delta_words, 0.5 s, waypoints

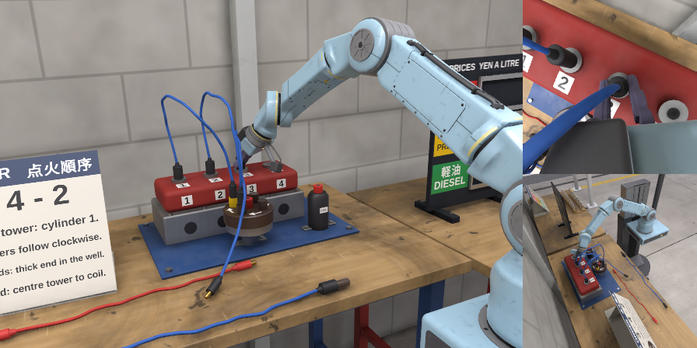R -73 320 1152, -56 76 33, 50 -1 87, 22. Base. Camera 489, -1 29 96, 100 4 0

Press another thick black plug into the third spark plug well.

R right 1 down 1 tipnear 1 open 15 B500500500
